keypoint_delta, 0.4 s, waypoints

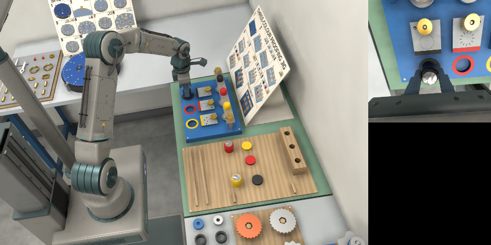R -130 987 1026, 0 100 0, 10 0 -100, 34. Base. Camera 1037, -11 75 65, 99 14 0

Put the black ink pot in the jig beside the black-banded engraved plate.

R500514500504500465498500533 B500500500
